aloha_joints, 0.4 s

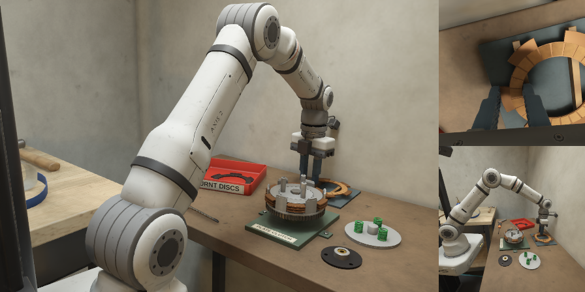R joints -14 38 82 0 60 12, 655 150 30, -1 0 -100, 3 -100 0, 27. Torso joints 392. Camera -158 -445 384, 61 75 -26, 78 -63 2
[-0.246, 0.660, 1.433, 0.005, 1.053, 0.209, 0.25, 0.392]

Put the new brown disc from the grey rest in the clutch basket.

[-0.246, 0.653, 1.426, 0.006, 1.067, 0.208, 0.00, 0.392]
